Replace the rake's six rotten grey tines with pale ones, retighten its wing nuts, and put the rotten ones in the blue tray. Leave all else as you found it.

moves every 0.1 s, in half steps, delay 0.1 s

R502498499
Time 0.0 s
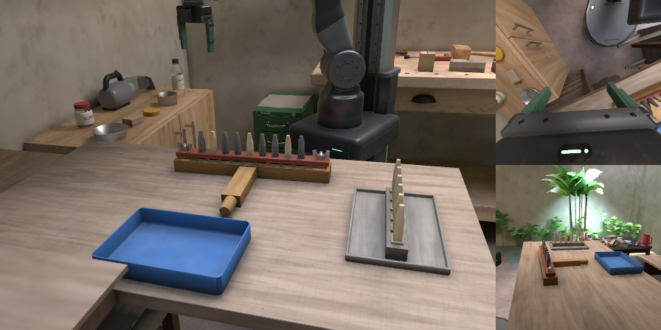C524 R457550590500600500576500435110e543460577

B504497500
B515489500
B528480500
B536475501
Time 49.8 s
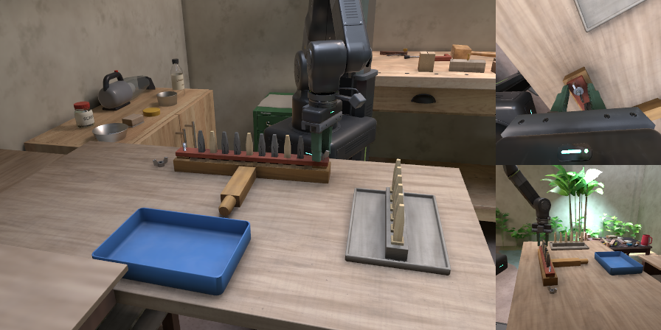C524 R540600485500600501440500420036e551464535

hold
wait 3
R498500499
hold
hold
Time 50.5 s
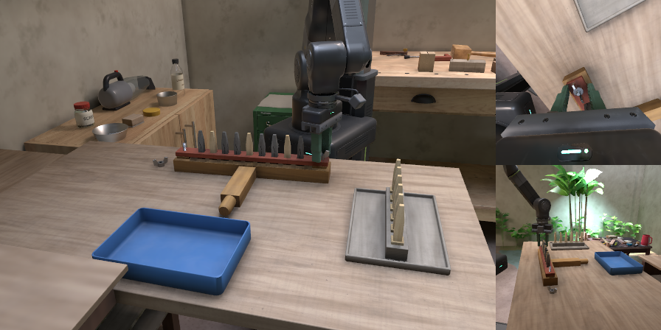C524 R539600485500600500440500420036e551464534

hold
R499498502500500500464
hold
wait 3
R498500501
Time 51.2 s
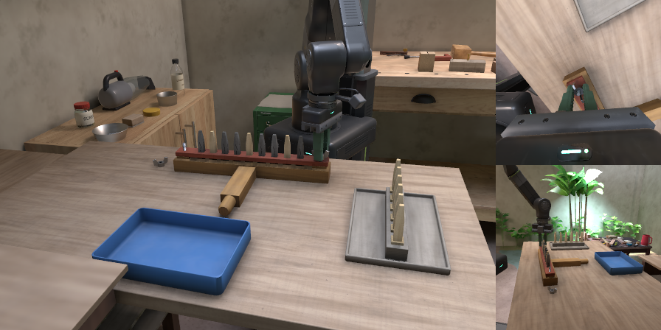C524 R539600485500600500440500420017e551464535

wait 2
R499500502500468500500
R499500502500432500500
R499500504500408500500
R499500504500394500500
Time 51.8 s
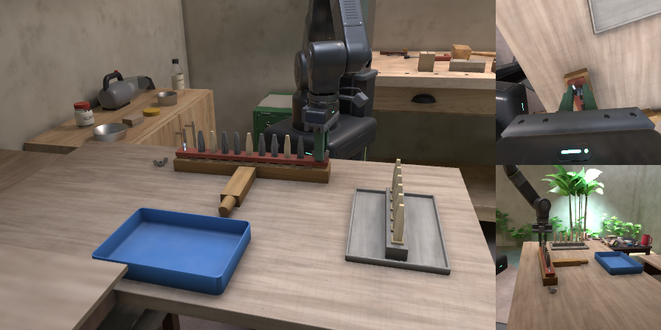C524 R539600485500600500469500405017e551464535

R499500504500388500500
R499500504500388500500
R497500503500386500500
R497500503500386500500
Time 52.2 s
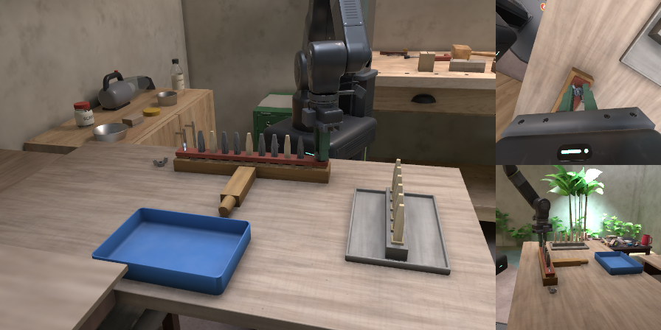C524 R539600485500600500549500413017e551464535

R497500503500388500500
R497500503500388500500
R495500503500386500500
R495500503500386500500
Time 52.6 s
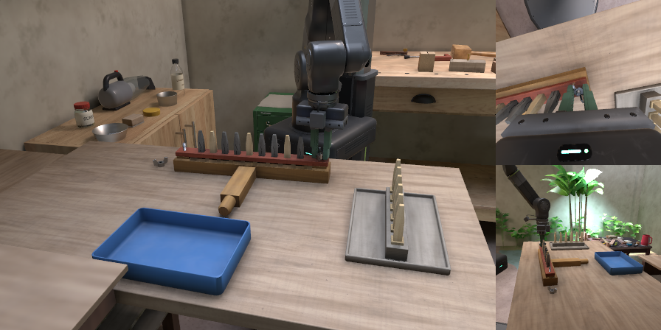C524 R539600486500600500598500479017e551464535

R495500503500386500500
R496500501500386500500
R496500501500386500500
R496500501500388500500
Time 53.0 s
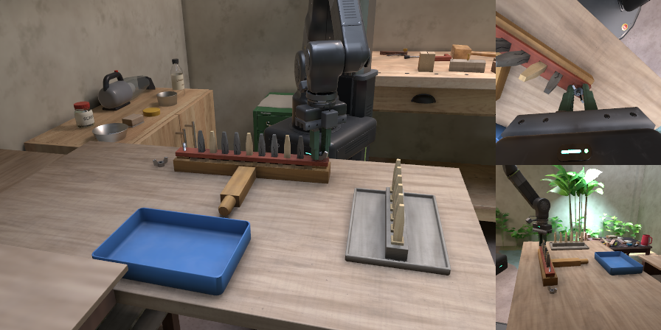C524 R539600486500600500580500560017e551464535

R496500501500388500500
R496500499500386500500
R498500499499386502500
R498500499499386502500
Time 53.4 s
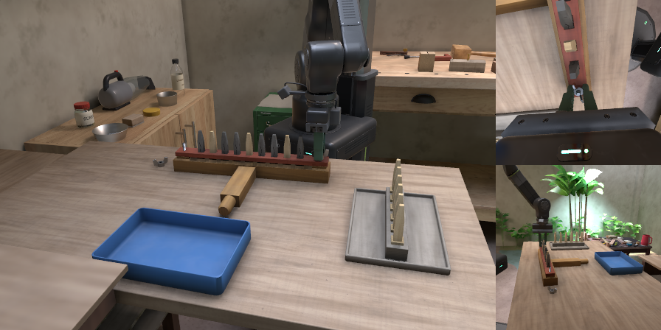C524 R538600485500600500509500600017e551464535

R498500499500386500500
R498500499500386500500
R498500499500386500500
R500500500500390500500
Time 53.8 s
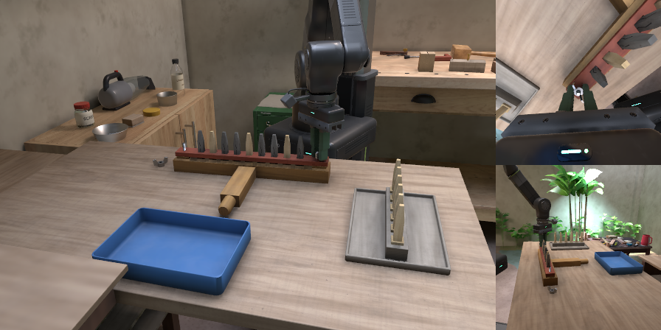C524 R539600485500600500431500573017e551464535

R500500500500402500500
R500500500500418500500
R500500500500452500500
R498500499500482500500
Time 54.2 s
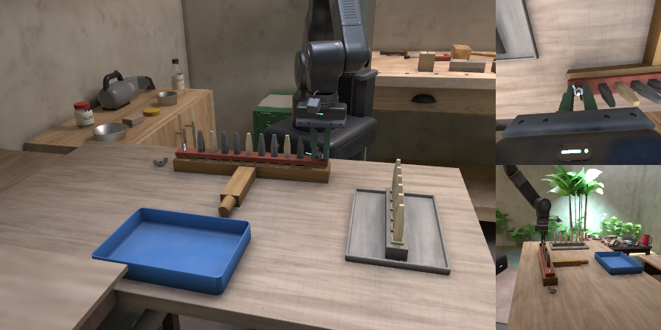C524 R539600485500600500401500515017e551464535

hold
hold
R498500501500502500519
hold
hold
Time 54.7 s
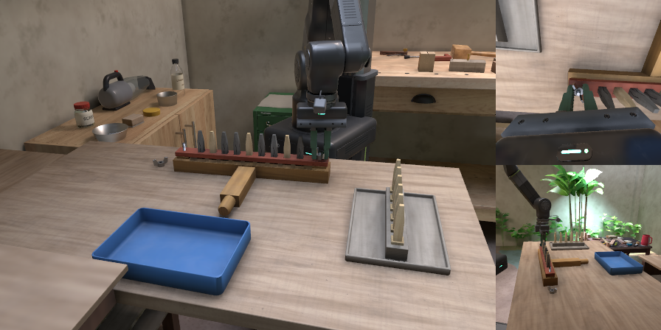C524 R539600485500600500401500511017e551464535

hold
hold
hold
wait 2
R499480502500516500500
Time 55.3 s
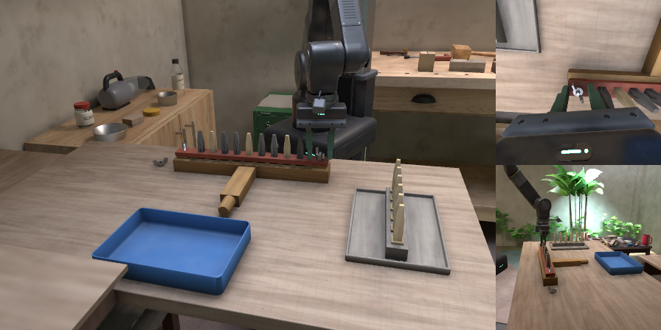C524 R539600485500600500401500512036e551464535

R501464502500540500500
R501464504499572502500
R501476504500598500500
R499488504498612499500
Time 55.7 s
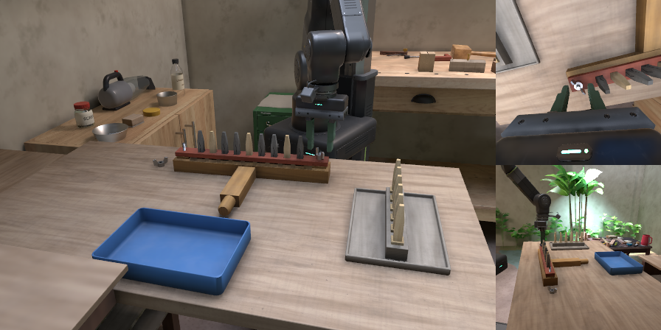C524 R539593485500600500418500557036e550462541

R499496502500616500500
R499500502500614500500
R500500500500614500500
R499500502500616500500
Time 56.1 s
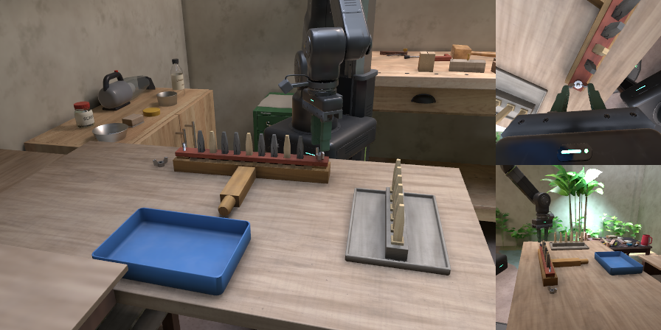C524 R539593485500600500490500599036e550462542

R499500502500616500500
R499500502500614500500
R499498502500614500500
R499498502500614500500
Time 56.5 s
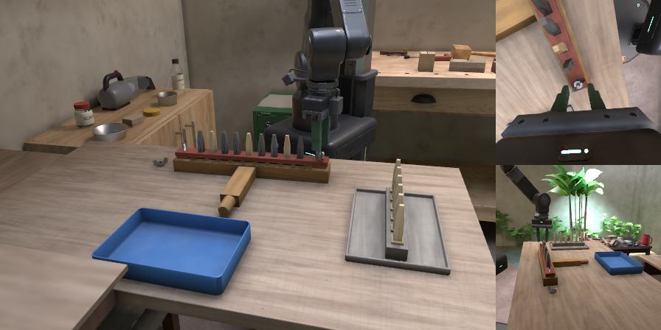C524 R539593485500600500569500573036e550462542

R500500500500614500500
R500500500500616500500
R499500502500616500500
R498498501498614499500
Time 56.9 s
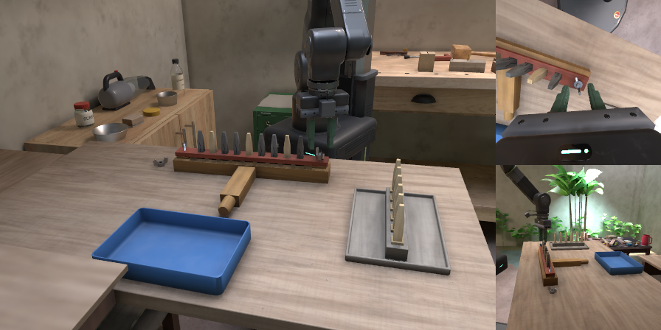C524 R539593485500600500600500495036e550462541

R498498501498614499500
R499500502500616500500
R499500502500616500500
R500500500500614500500
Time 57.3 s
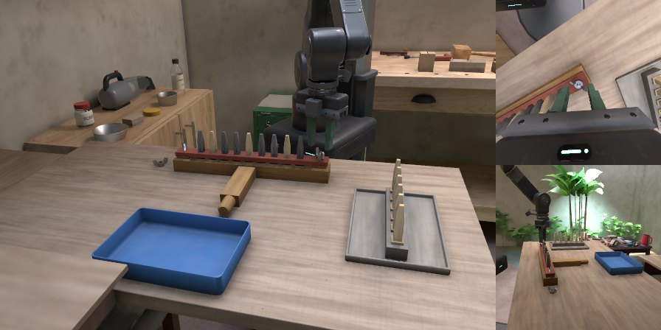C524 R539593485499600500562500421036e550462542

R499498502498614499500
R499498502498614499500
R499498502500614500500
R499500502500616500500
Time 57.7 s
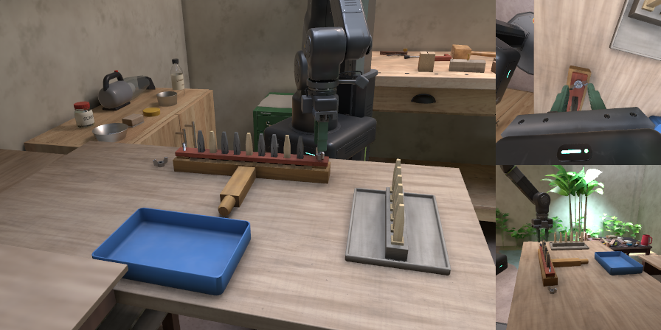C524 R539593485500600500481500402036e550462542

R500502500500616500500
R499508502498614499500
R499516502498610499500
R499528502500584500500
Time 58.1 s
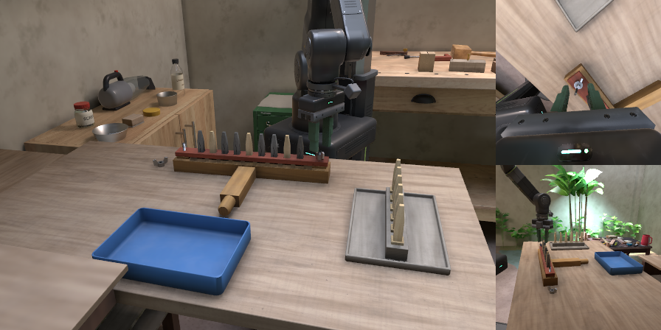C524 R539595485500600500414500449036e550462540

R500534500500554500500
R499524502500528500500
hold
hold
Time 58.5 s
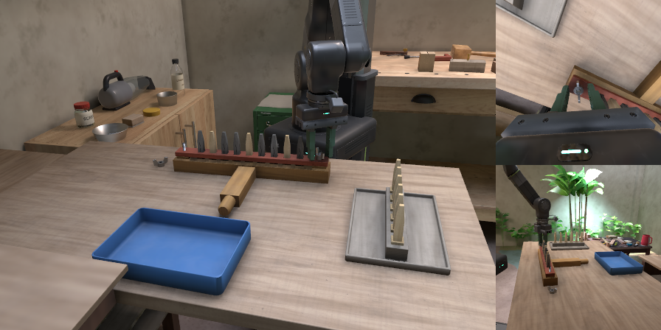C524 R539600485500600500404500473036e551464535

hold
R498500499500498500464
hold
hold
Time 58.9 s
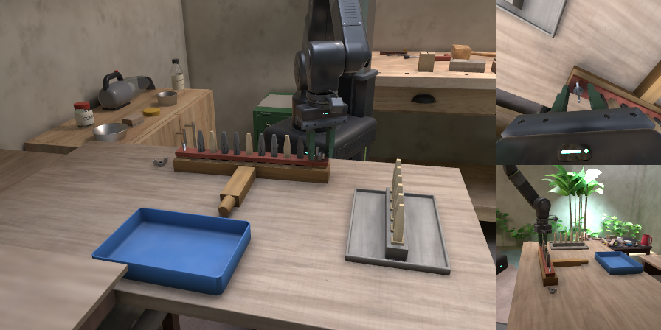C524 R539600485500600500404500472036e551464535

hold
hold
R499498502
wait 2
R499498502500466500500
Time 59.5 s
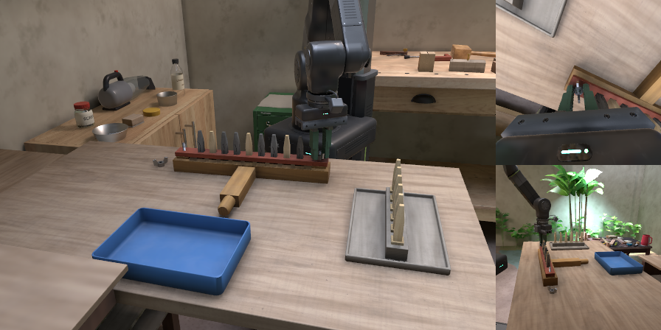C524 R539600485500600500404500472018e551464535

R499498502500430500500
R499498502500404500500
R499498502500390500500
R501498502500384500500
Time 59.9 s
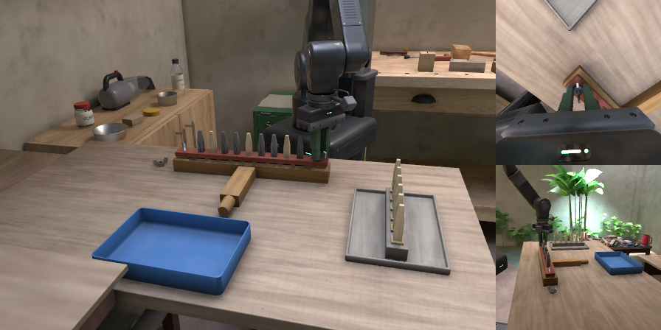C524 R539600485500600500433500426018e551464535

R501498502500384500500
R499498502500382500500
R499498502500382500500
R499498502500382500500
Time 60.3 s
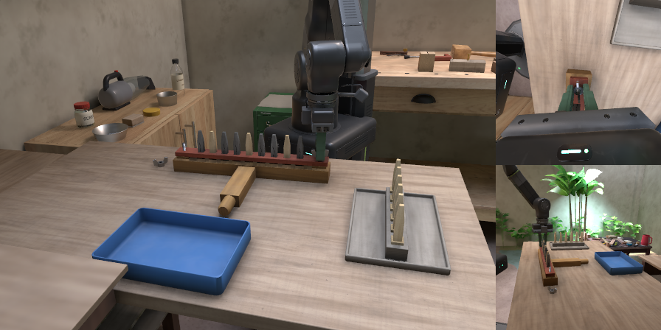C524 R539600485500600500514500401018e551464535

R499498502500382500500
R499498502500382500500
R499498502502382501500
R499498502502382501500
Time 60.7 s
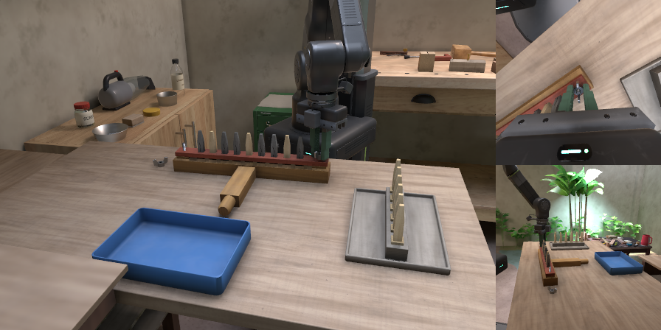C524 R539600485500600500585500447018e551464535

R499498502500382500500
R499498502500382500500
R499498502500382500500
R499498502500382500500
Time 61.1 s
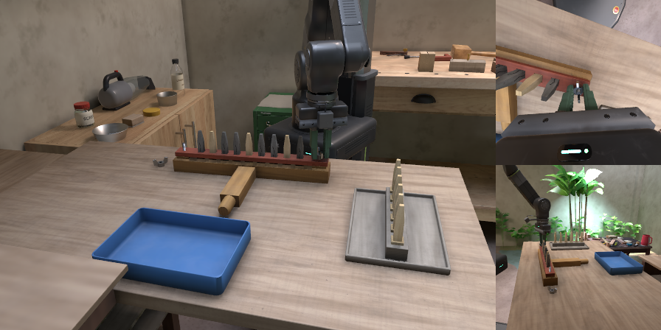C524 R539600485500600500595500532018e551464535

R499498502500382500500
R499498502500382500500
R499498502500382500500
R499498502500382500500
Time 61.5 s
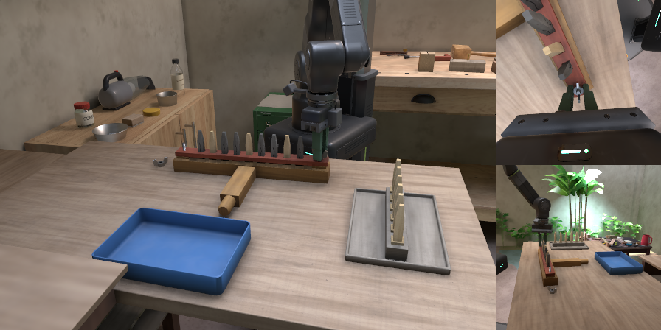C524 R539600485500600500536500593018e551464535

R499498502500382500500
R499498502500382500500
R499498502500382500500
R499498502500382500500
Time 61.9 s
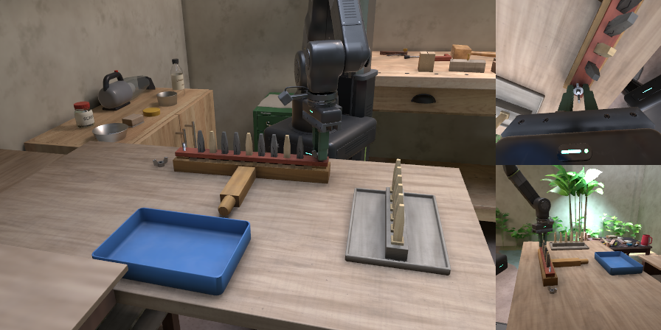C524 R539600485500600500451500587018e551464535

R499498502500386500500
R499498502500398500500
R499498502500416500500
R499498502500450500500
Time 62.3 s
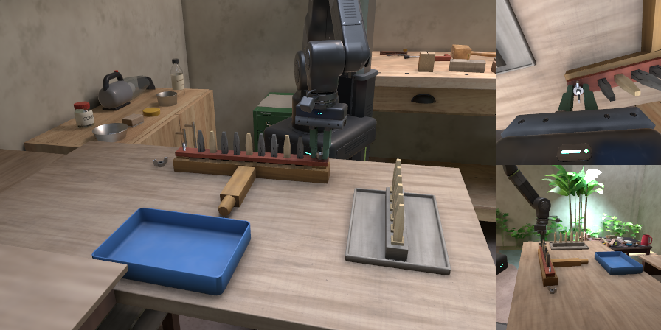C524 R539600485500600500403500526018e551464535

R499498502500482500500
hold
hold
R499498502500500500518
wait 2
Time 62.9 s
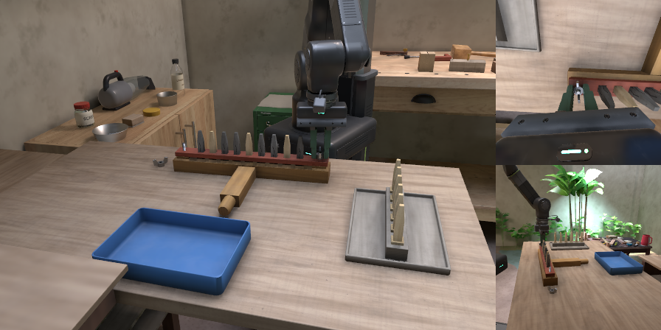C524 R539600485500600500401500512018e551464535

hold
hold
hold
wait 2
R499482502500518500500
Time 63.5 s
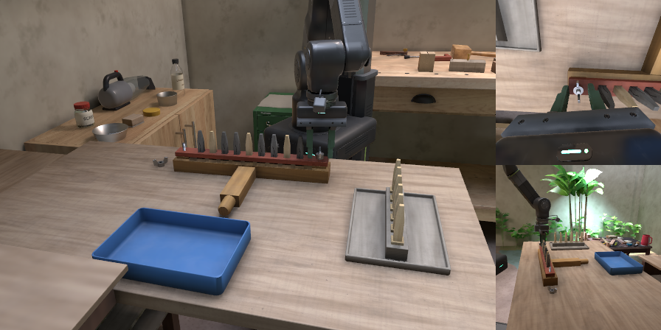C524 R539599485500600500401500512036e551464535

R499464502500540500500
R498464501500572500500
R498476501500598500500
R498490499500612500500
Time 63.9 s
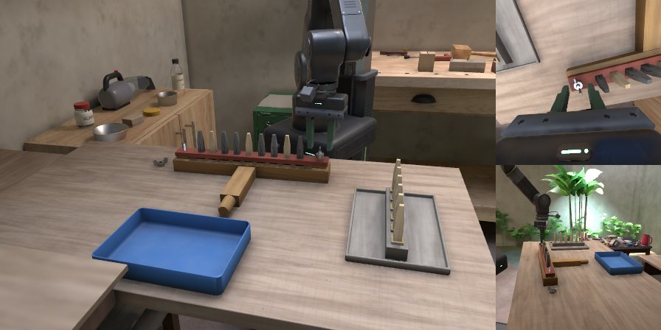C524 R539593485500600500418500558036e550462542

R500496500500614500500
R500498500500614500500
R499498502500614500500
R499500502500616500500
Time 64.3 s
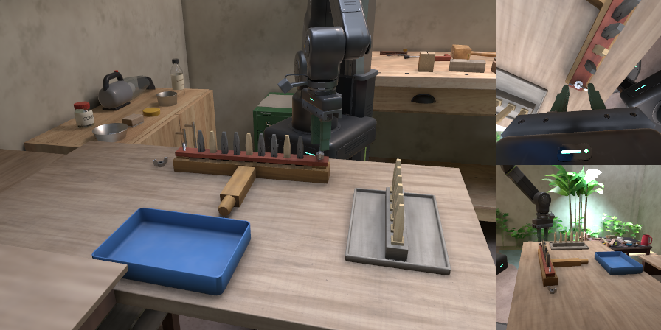C524 R539593485500600500490500599036e550462542

R499500502500616500500
R500500500500614500500
R499500502500614500500
R499500502500614500500
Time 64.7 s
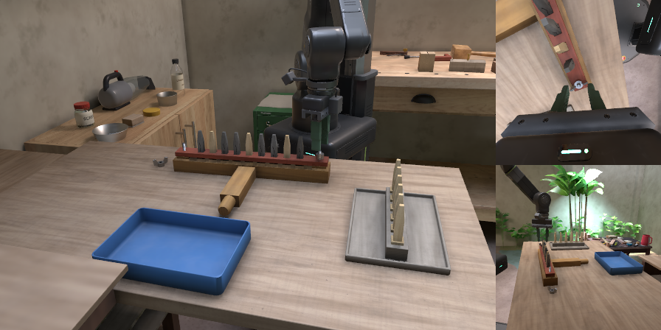C524 R539593485500600500569500573036e550462542

R499498502500614500500
R500498500500614500500
R500498500500616500500
R499500502500616500500
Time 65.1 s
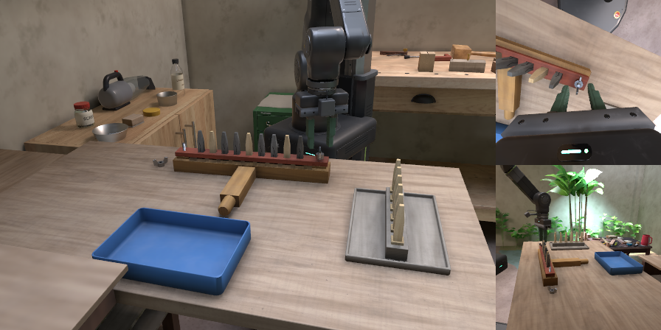C524 R539593485500600500600500496036e550462542

R499500502500614500500
R499500502500614500500
R499500502498614499500
R499498502498614499500
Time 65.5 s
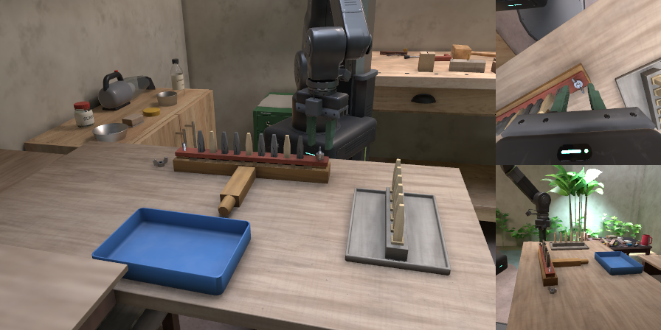C524 R539593485500600500562500422036e550462542

R498498501500616500500
R498500501500616500500
R500500500500614500500
R500498500500614500500
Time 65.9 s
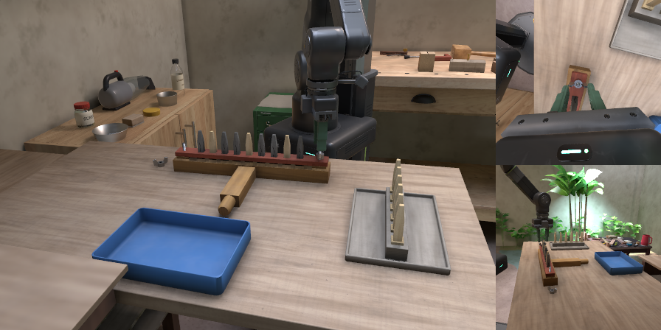C524 R539593485500600500482500402036e550462542

R499500502498614499500
R499508502498614499500
R499516502500610500500
R499528502500586500500
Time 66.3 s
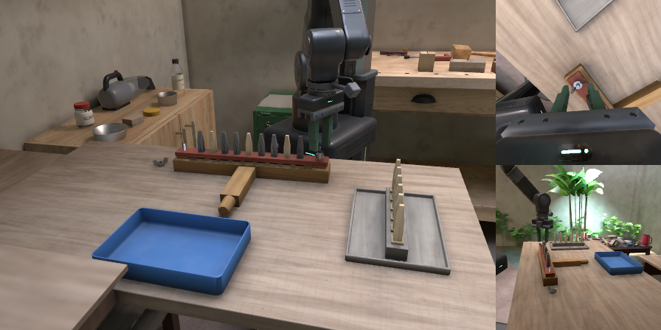C524 R539594485500600500414500448036e550462540

R499536502500556500500
R499524502500526500500
R499508502500508500500
hold
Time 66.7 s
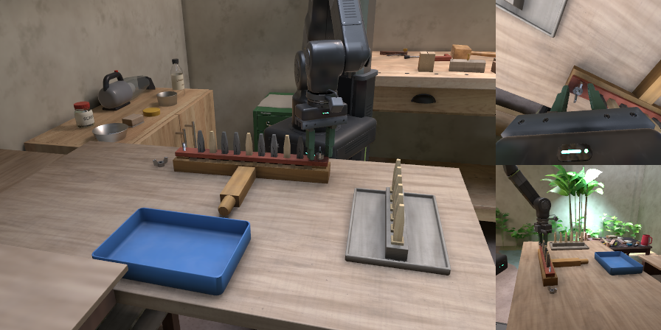C524 R539599485500600500404500472036e551464535

hold
R500498500500500500464
hold
hold
hold
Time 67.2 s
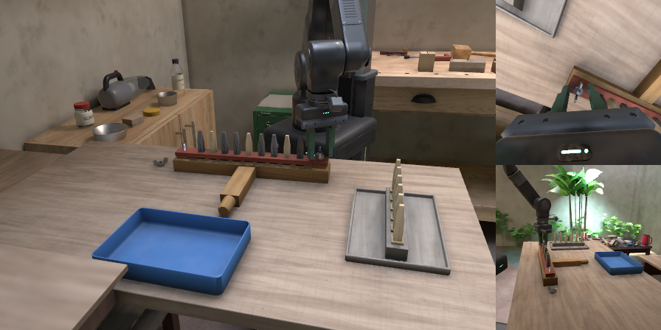C524 R539599485500600500404500472036e551464535

hold
hold
hold
hold
R499500502500464500500
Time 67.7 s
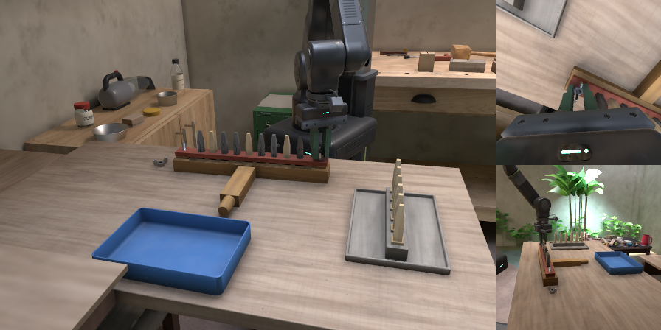C524 R539599485500600500404500472017e551464535

R499500502500428500500
R499500502500404500500
R499500504500390500500
R499500504500384500500
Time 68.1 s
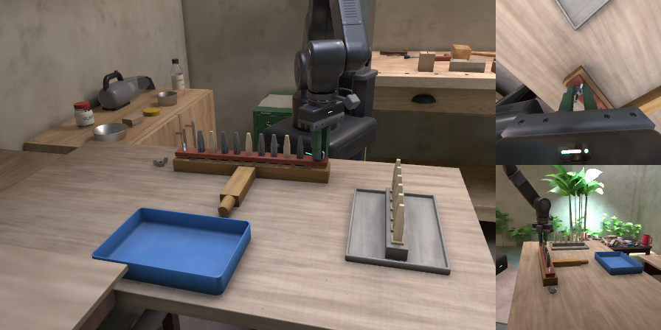C524 R539599485500600500441500419017e551464536

R499500504500384500500
R499500504500382500500
R499500504500382500500
R499500504500382500500
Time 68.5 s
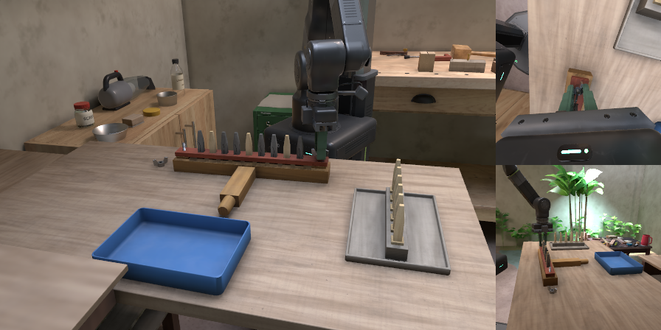C524 R539599485500600500525500403017e551464536

R499500504500382500500
R497500503500382500500
R497500503502384501500
R497500503502384501500
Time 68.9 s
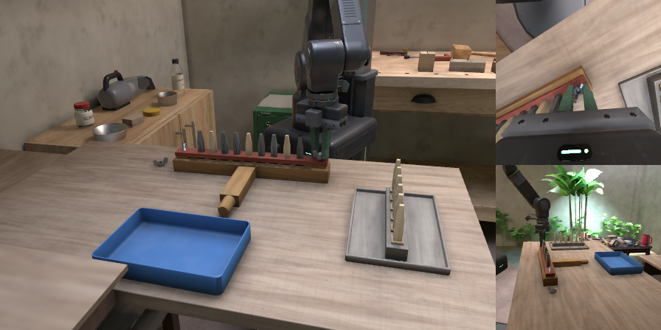C524 R539599485500600500590500457017e551464536

R497500503500382500500
R497500503500382500500
R497500503500382500500
R498500501499382502500
